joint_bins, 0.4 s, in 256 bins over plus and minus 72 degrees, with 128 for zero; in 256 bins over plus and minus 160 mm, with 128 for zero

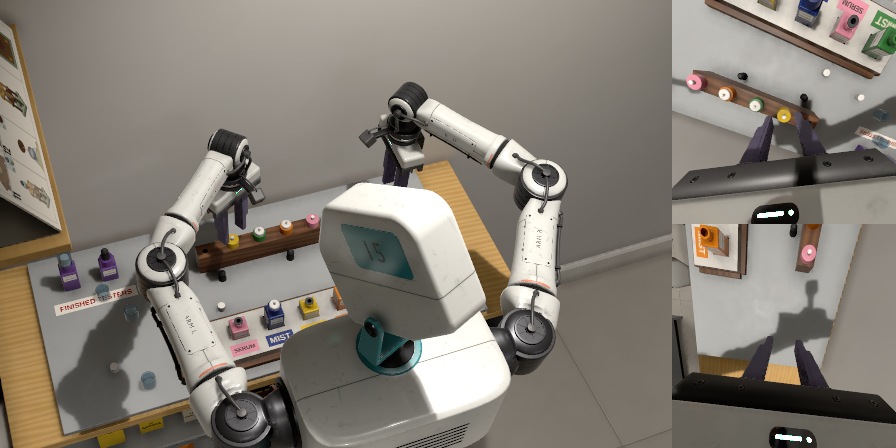R joints 97 35 -94 70 -85 92 -55, 569 -250 159, 0 0 -100, 100 0 0, 40. L joints 91 12 -92 54 -88 89 -108, 593 100 116, -1 0 -100, -50 87 0, 41. Torso joints 348. Base. Camera -544 404 1728, 54 -26 -80, -35 -94 7

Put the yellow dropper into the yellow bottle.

128 128 128 128 128 128 128 80 125 128 127 128 127 125 128 81 128 128 128 128
